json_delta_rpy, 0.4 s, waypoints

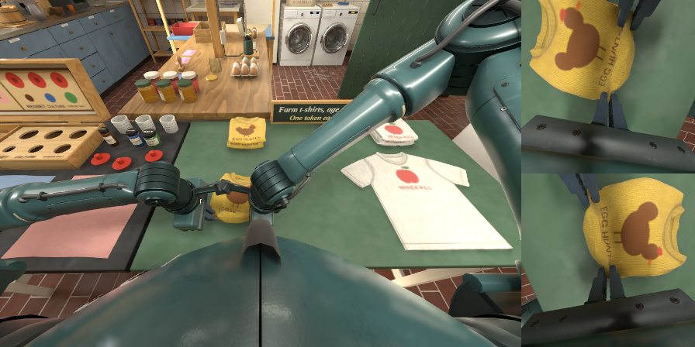R 326 17 20, 20 18 -96, 98 -1 20, 7. L 326 139 17, 20 -17 -97, -98 -1 -20, 5. Base. Head 0 50. Camera 106 0 457, 64 0 -77, 0 -100 0

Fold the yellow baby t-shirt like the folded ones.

{"right": {"position": {"x": 5.2, "y": -2.2, "z": 30.7}, "rotation": {"roll": -0.9, "pitch": -1.5, "yaw": 0.0}, "grip": 0.04}, "left": {"position": {"x": 5.2, "y": 1.3, "z": 30.5}, "rotation": {"roll": 0.7, "pitch": -1.0, "yaw": 0.5}, "grip": 0.02}, "base": {"forward": 0.1, "left": 0.0, "turn_left": 0.0}}
